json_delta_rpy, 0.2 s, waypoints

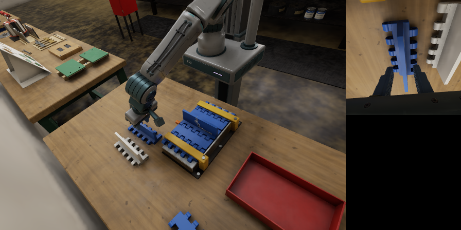R 650 132 76, 4 -36 -93, 100 10 0, 36. Base. Camera 819 591 591, -39 -56 -73, -72 68 -14

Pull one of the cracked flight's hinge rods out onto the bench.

{"arm": {"position": {"x": -24.1, "y": 14.2, "z": 33.2}, "rotation": {"roll": 7.2, "pitch": -2.4, "yaw": 0.9}, "grip": 0.34}}
